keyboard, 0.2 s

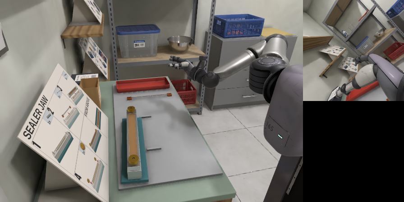R 85 349 947, -97 -15 17, 16 4 99, 81, tips 13 -11 103, 20 89 104, 5 90 105, -8 34 56. Base. Camera 544, -1 51 86, 100 1 0

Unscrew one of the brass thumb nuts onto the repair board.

> a5 f2 s2 k3 q1 j1
